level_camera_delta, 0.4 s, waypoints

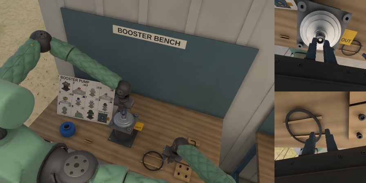R 223 1191 628, -24 97 9, 91 26 -33, 24. L -45 1018 852, 0 100 -1, 94 0 -35, 18. Base. Camera 1997, 3 70 71, 100 -4 0

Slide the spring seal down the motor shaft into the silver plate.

R500500500500500500499 L500519499500500500500 B500500500
